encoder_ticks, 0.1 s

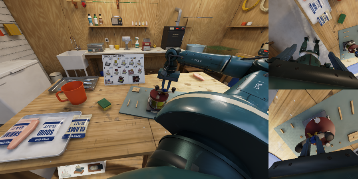R joints 66 112 -63 111 -80 92 -107, 261 -539 174, 0 0 -100, 95 30 0, 19. L joints 160 3 -121 63 -20 108 -130, 352 20 512, 0 0 -100, 0 -100 0, 110. Torso joints 448. Base. Head -47 35. Camera 89 -65 494, 55 -60 -57, -74 -68 0
2804,3324,1327,3305,1137,3089,833,19,3864,2087,667,2765,1820,3274,572,110,448,0,0,2048,1508,2445

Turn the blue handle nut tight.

2792,3331,1332,3305,1142,3079,1141,0,3865,2087,667,2767,1820,3273,573,110,449,0,0,2048,1509,2445
